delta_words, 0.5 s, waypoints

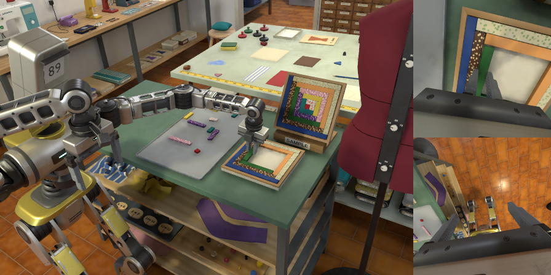R -308 558 707, 0 100 0, -57 0 -82, 110. L 112 885 1198, -5 99 14, 82 12 -55, 18. Base. Camera 927, -4 56 83, 100 8 0

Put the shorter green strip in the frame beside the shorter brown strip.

R right 0 L down 5 tipnear 4 tipleft 3 close 18 B500500500
